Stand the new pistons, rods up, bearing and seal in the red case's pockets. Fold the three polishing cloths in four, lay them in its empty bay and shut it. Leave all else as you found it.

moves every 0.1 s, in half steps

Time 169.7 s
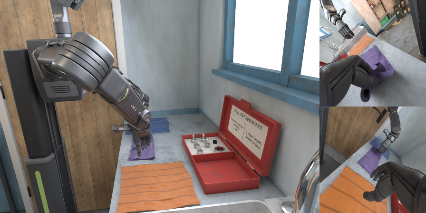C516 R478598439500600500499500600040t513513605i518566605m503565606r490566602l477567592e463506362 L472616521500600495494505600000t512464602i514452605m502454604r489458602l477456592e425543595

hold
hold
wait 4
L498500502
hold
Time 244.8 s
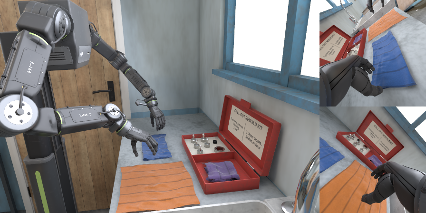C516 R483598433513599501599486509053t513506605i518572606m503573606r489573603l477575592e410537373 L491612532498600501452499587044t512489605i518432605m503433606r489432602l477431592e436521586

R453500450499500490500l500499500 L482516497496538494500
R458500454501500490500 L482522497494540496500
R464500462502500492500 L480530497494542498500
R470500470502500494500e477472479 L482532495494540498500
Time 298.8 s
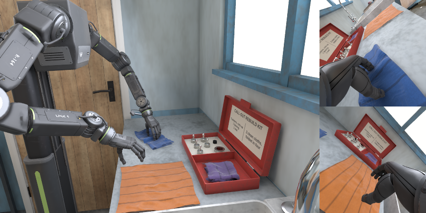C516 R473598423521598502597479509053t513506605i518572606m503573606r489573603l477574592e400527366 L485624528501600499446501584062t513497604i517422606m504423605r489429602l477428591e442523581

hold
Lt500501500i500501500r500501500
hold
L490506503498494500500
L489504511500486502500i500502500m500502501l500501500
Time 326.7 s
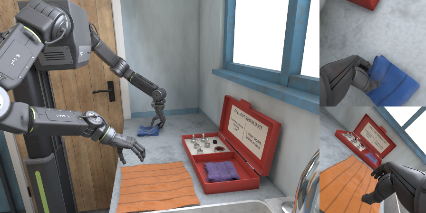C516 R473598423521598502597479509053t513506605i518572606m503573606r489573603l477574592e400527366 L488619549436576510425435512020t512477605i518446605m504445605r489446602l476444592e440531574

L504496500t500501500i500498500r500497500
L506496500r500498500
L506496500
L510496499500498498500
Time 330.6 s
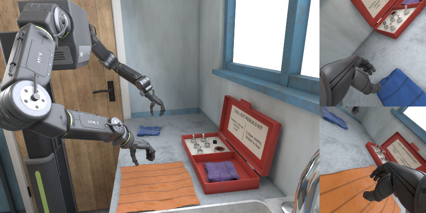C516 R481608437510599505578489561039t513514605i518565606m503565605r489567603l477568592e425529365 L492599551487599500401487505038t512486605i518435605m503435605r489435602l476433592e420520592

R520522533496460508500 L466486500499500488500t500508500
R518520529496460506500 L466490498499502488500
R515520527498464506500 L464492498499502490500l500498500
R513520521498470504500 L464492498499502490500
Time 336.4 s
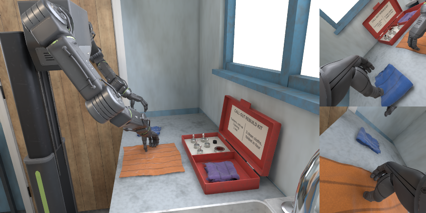C516 R482624496500600500542500591039t513513604i517565605m503565605r489567603l477568592e458543411 L468593550514599499401515508053t512494605i518428605m503428605r489427602l477425592e398510598

R491500557i500503500
R491500557
R491500557
R491500555
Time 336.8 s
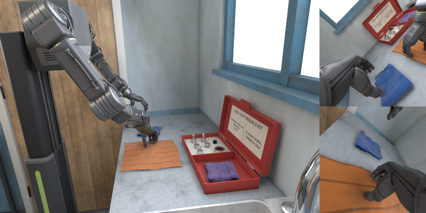C516 R481624506500600500541500591040t513513604i517567605m503565605r489567603l477568592e457544420 L468593550514599499401515508053t512494605i518428605m503428605r489427602l477425592e398510598

R492500546m500501501
R494500536i501501501
R495500524
R497498516
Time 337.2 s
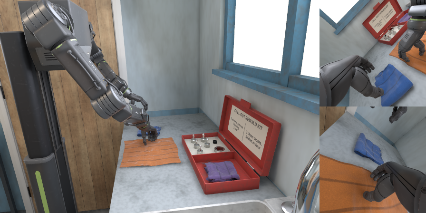C516 R480624512500600500542500591040t513513604i518567606m503566605r489567603l477568592e456545426 L468593550514599498401515508053t512494605i518428605m503428605r489427602l477425592e398510598

R498492508e508494508
R498484504i500500499
R498472500i500499500
R498466498
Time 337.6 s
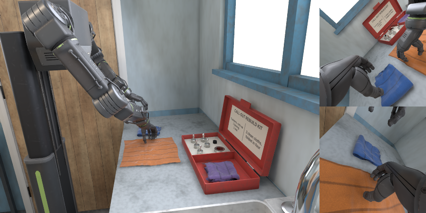C516 R480621513500600499542500591040t513513604i518567606m503566606r489567603l477568592e457544427 L469593550514599498401514508053t512494605i518428605m503428605r489427602l477425592e398510598

R498474496m500499499
hold
hold
hold
hold
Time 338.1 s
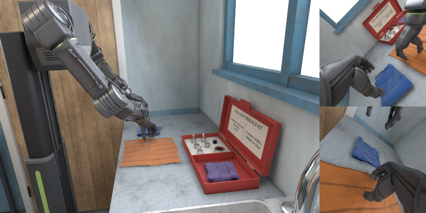C516 R480619513500600499542500591039t513513604i518566606m503565605r489567603l477568592e458543425 L469593550514599498401514508053t512494605i518428605m503428605r489427602l477425592e398510598

R497494490502504500500t500494500i500505499m500506500r500505500l500505500 L494502492500498500500
R495488480502510500500t500493500i500506499m500507500r500506500l501505500 L489506485e500510496
R490482464504518498500t500494500 L481512473500494498500e493520490
R488476453504524498500 L476514465500494496500
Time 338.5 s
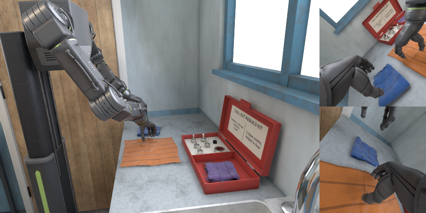C516 R480617510500600501547499588052t513507605i518572605m503572605r489572603l478573592e456545421 L467595548515599499401515506053t512494605i518428605m503428605r489427602l477425592e397512597

R487470443504530496500l500501500 L474518459500492496500
R487468437504534496500 L474518459502492496500
R486466433506536496500l499502500 L476520459502492496500
R484468431506536496500 L476522459500492496500
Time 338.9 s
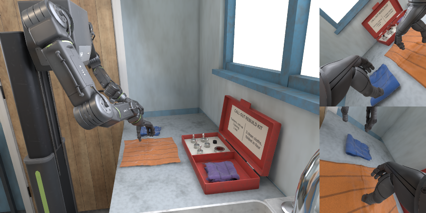C516 R477611499503600503564496577053t513506605i518572605m503572605r489573603l477575592e448548410 L463598541517598500402517501053t512494605i518428605m503428605r489427602l477425592e394518593

R482472431506538496500 L478522457500494496500
R478480431504538494500e439508445 L478524457500494496500
R474490431504538492500 L480524457500496496500
R468498432505538490500 L482524457502496494500
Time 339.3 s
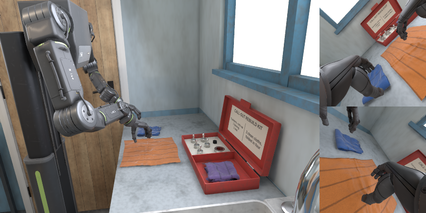C516 R474608488507600505579491561053t513506605i518572605m503572605r489573603l477575592e437549400 L459602534520598500402520498053t512494605i518428605m503428605r489427602l477425592e390525588

R464504434505538488500 L482524457502496494500
R463510436505538488500 L482522455500494494500
R463514436505538488500 L482524457500494496500
R463514438505540488500 L482524457500494496500
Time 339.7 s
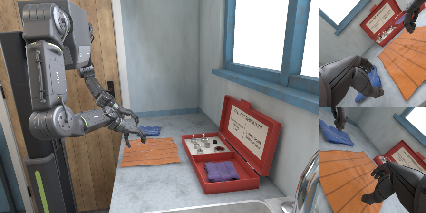C516 R468610477515599506590483541053t513506605i518572605m503572605r489573603l477575592e423550394 L456607527523597501403523495053t512494605i518428605m503428605r489427602l477425592e386532581

R461516436505540488500 L482524459500496496500
R461514438503538486500e433492485 L484524457500496494500
R463514442503536488500 L484524459502496494500
R467512448503532488500 L484524461502494494500
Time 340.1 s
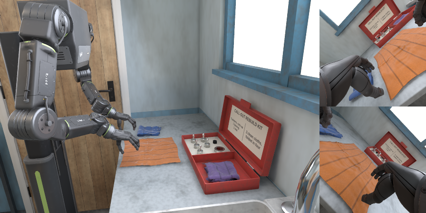C516 R462612467524597505595476520053t513506605i518572605m503572605r489573603l477575592e411549392 L454611520526597502404526492053t512494605i518428605m503428605r489427602l477425592e383537573

R476510459504526492500 L486518467
R482506469502518494500 L491514474e499516478
L495508484
R496502492500504498500 L498504492
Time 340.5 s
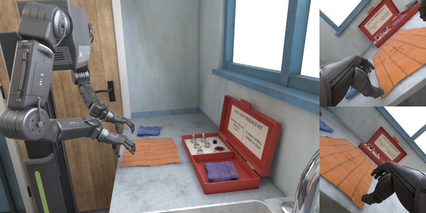C516 R459613462528596503596472510053t513506605i518572605m503572605r489573603l477575592e406548391 L452613516527596503404527491053t512494605i518428605m503428605r489427602l477425592e382540568

hold
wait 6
R502500500 L502500500
hold
L502500500
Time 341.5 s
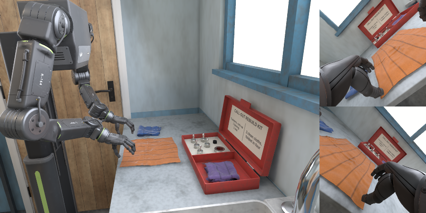C516 R459613462528596503596472510053t513506605i518572605m503572605r489573603l477575592e406548391 L452613516527596503404527491053t512494605i518428605m503428605r489427602l477425592e382540568

hold
hold
R494508498500500498500t500499500i500501500m500502500r500501500l500501500 L496508500500498496500t500501500i500499500m500499500r500499500
R486518499500500496500 L490518501500500494500
R480526497502502494500 L486526499500500492500i500499500r500499500
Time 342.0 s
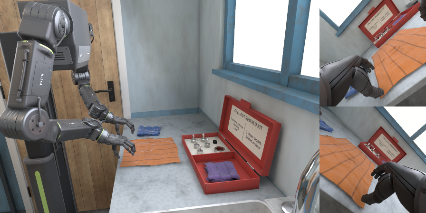C516 R459614462529596503595471510054t513506605i518573605m503574605r489573603l476575592e405548391 L452615516529596503405529490055t512494605i518427605m503427605r489427602l477425592e382541567

R476530497502502492500 L482530499502500492500
R474530497502500492500 L482532499502500492500
R474532497500500492500 L480534499502500492500
R474532497500500492500 L482534499501500490500
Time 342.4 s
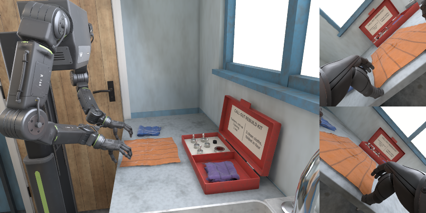C516 R455619461533594503594467509055t513506605i518573605m503574605r489573603l477575592e403549393 L449619516533594503406533491055t512495605i518427605m503427605r489426602l477425592e381542565

R476530497502500492500 L484532499500500492500
R480526497502500494500 L488524499500500494500
R486522497 L494518500
R494518498 L498514500
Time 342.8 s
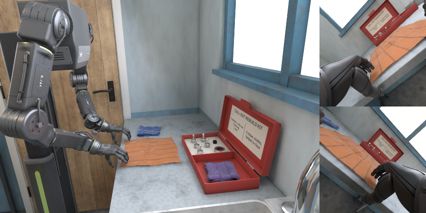C516 R451624461537593504592463509055t513506605i518573605m503574605r489573603l477575592e402549396 L447625516537593503408537491055t512495605i518427605m503427605r489426602l477425592e381543562

R498514500 L500512500
R500512500 L500510500
R500510500 L500510500
R502510498 L500510500
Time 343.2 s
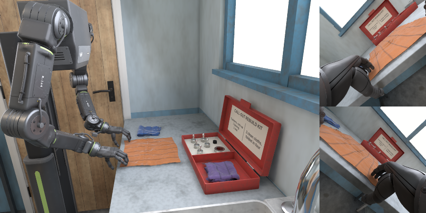C516 R451627461537593504592463509055t513506605i518573605m503574605r489573603l477575592e402550397 L447627516537593503408537491055t512495605i518427605m503427605r489426602l477425592e381544561

R502510498 L502510500
R502508500
hold
R500502500
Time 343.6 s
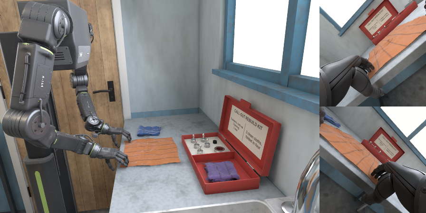C516 R451628461537593504592463509055t513506605i518573605m503574605r489573603l477575592e402550398 L447628516537593503408538491055t512495605i518427605m503427605r489426602l477425592e382545560

Ri499501501m500499501
R500502500500500500500
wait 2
Rt500502500m500497500r500498500l500498500 L498500498t500498500i500502500m500502500r500502500l500502500
R500500500t500504500i500497500m500495500r500496500l500496500 Lt500494500i500504500r500506500l500506500
R498500498l500497500 L496500498t500499500i500503500r500502500l500501500
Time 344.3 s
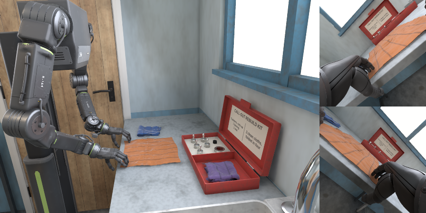C516 R451628461538593504592462509054t513507605i517574606m503574605r489572603l477571593e402550398 L447628516537593503408537491052t512493605i518428605m503427605r489429602l477428592e382545560

R496500498t500505500m500495500r500496500l500499499 L496498500t500496500i500505500m500505500r500504500l500503500
R496500498i500497500m500495500l500501499 L494498500
R496500498t500504500r500496500l499502498 Lt500496500i500506500m500505500r500505500l500504500
R496500498i500497500m500495500l499508498 L496498498t500496500i500504500m500505500r500503500l500503500
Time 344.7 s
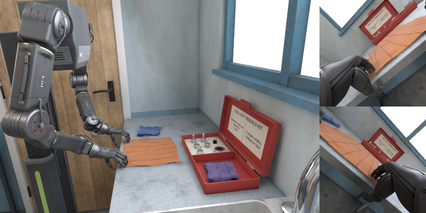C516 R450627461538593504592462509046t513512605i517571606m503571605r489567603l478569593e402550398 L446627516537593503408537491045t512489605i518433605m503430605r489433602l477432592e381544561

R496498498t500504500i500494500m500495500r500496500 L496498498t500496500i500505500m500505500r500504500l500503500
R496498500i500497500m500495500 L496498498t500496500m500505500l500503500
R496498500t500504500i500495500m500495500r500496500 L496498500t500496500i500505500m500505500r500504500l500503500
R496500500t500504500i500494500m500494500 L494500500t500496500m500505500l500503500
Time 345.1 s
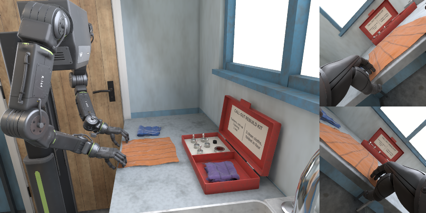C516 R450627461537593504592462509039t513516605i517567606m503568606r489563603l477576591e402550397 L445627516537593503408538491036t513484605i518437605m503435605r489437602l477435592e381544561

R496500498r500495499 L494500500t500495500i500505500m500505500r500504500l500504500
R496500498t499504500i500493500m501494500 L494500498m500505500r500503500
R494500498i500493500m501494500r500496500 L496498498500500500500t500495500i500505500m500505500r500505500l500504500
Rt500504500i500493499m500494499r500497500 L496500498m500506500r500503500l500503500
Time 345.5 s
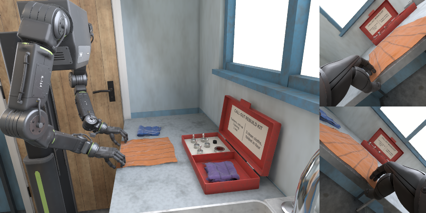C516 R449626461538593504592462509029t512520605i517561606m504563606r489558602l477576592e401550397 L444626516538593503408538491027t513479605i518441605m503439606r489442602l477440592e380544561

R494500498t500504500i500493499m500494499r500496500 L496500500t500496500i500505500m500506500r500504500l500504500
R496500498t500504500m500494500 L494500500m500506500
R496500498t500504500i500494500m500495500r500496500 L494500500t500493498i500504499m500503499r500505500l500505500
R496500498t500503500m500495500 L494500500t501482494i500510497m500506498r500505500l500505500
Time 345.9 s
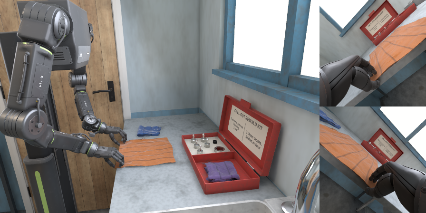C516 R449626461538593504592462509019t513525605i517555606m503559606r489554602l477576592e401550397 L444626516538593504408538491017t513474604i518446605m503443606r489446602l477444592e380543561

Rt500504500i500494500m500494500r500496500 L496500498t503471487i499516494m501510496
R496500498t500504500i500492499m500494499r500495500 L496500498t504473486i499516494m501509497
Rt500504500i500492499m500493499r500495500 L498500500t503481490i499513495m500506498r500501500l500502500
R498502498t500504500i500492499m500494499r500495500 L500500500t503482490i500515494m500505498r500502500
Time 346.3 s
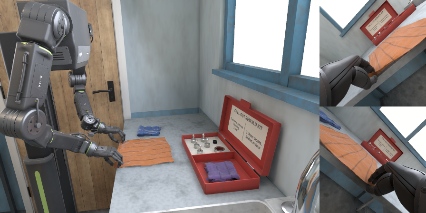C516 R448626461538593504592462509009t513529605i518551606m503553605r490548602l477576592e400549396 L443625515538593503408538491000t514461600i517449604m504449603r489450602l477448592e379543561

R498502498t500504500i500492499m500495500r500495500 L498502500t502487494i500513496m500504499l500502500
Rt500505500i500498499m500495500r500495500 L498502500t502486493i499515495m500503499r500502500l500502500
Rt500505500m500494500r500495500 Lt502486493m500504499
Rt500506500m500499500r500495500 Lt502484492i499517494m500505499r500502500l500502500
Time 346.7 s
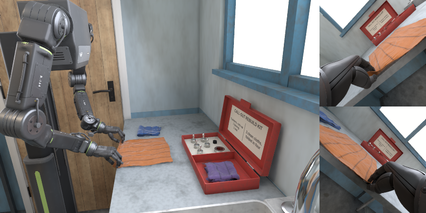C516 R448625461538593504592462509003t513534605i518548606m503550606r489543602l476576592e400549396 L442625515538593503408538491000t514459600i518449605m503451603r489452602l477451592e379543561

Rt500506500m500499499r500495500 L500502502t503483490m500505498
Rt500508497i500495499m500495498r500500499 Lt503481489i499519493m500506498r500502500l500502500
Rt501511496i500493498m500493498r501498499 Lt503481488i497519492m501507497
Rr501497499 Lt503480488
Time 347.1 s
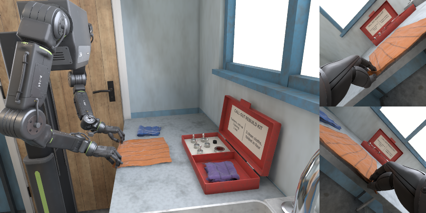C516 R448625461538593504592462509000t513536605i518547606m503549606r489541602l477576592e400549396 L442625515538593503408538491000t514458600i521451605m503451604r489455602l476453592e379543561

Ri499494498r500498499 Li496518492r500501500l500501500
hold
Rt501512496i499493498r500498499 Lt505481488m500508497
Rt501513496i499492498m501494499 Lt506480488i502520492
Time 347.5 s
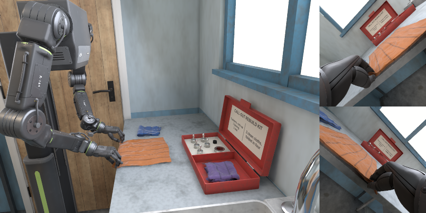C516 R448625461538593504592462509000t513536605i518547606m503548605r489540602l477576592e400549396 L442625515538593503408538491000t510458600i514450605m503451604r489455603l476454592e379543561

Rt501514495i499492497m501494498l500499500
Rt501515494i499491497 Lr500501500
Rt502517494 Lt504480487m501509496r500501500l501501500
Rt502518493i500490496m500493498r501498499l500499500 Lr500501500
R502500500500500502500t502519493 L504498500500500502500
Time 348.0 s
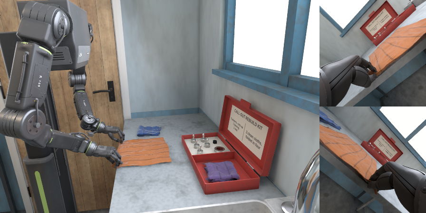C516 R447625461538593504592462509000t512537605i517546606m503547606r489539602l477574592e400549396 L442625515538593503408538491000t513457600i521452605m503451604r489456602l477455592e379543561

R504490500500500506500t502521491i499488495m501492497l500499500 L506490502500500506500
R508482500498500508500t502522491i499487495l500499500 L508480502500498508500
R510472499499502510500t502522490m501493497l500499500 L508472502499498510500r500501500
R510468499499502510500t502523490i498486495l500499500 L508468502499500510500t504479487
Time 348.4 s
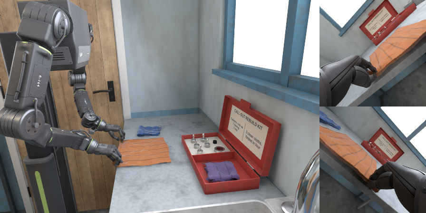C516 R448623461534594503594466509000t513538605i520546606m504546606r490538601l477572592e400548394 L443623515534594504407534490000t513457600i521453605m503452604r489457602l477455592e378542563

R510468501499500512500t502524489i497485494m500492497l500499500e507492482 L510468501499500510500
R512468501499500512500t503525488i498484493m500492496l500499500 L512468501501500510500l500501500
R516466503499500512500t503526487i499483493l500499500 L516468503499500512500i495518491m501509496
R520466501499500514500t503527486m501492496l500499500 L520466503499500514500
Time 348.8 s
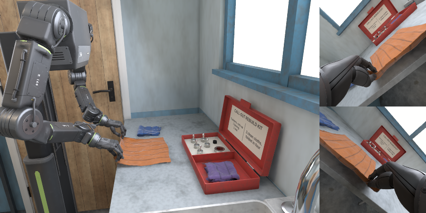C516 R450617461527596502596473509000t513540604i521545606m503544605r490538601l477571592e401547391 L445617516528596503404528490000t514456600i521452605m503452604r489457602l477456592e378539566

R526466503499500514500t503527486m501492496l500498500 L524466503499500516500
R530466502499500516500t505527486i500481492r500499500 L528466505499500516500i496519491
R532466502499500516500t505528485i501480491m501492496 L530466504499500516500
R534466502497500516500t504529484i500479491r500499499l500498500 L532466504499500516500
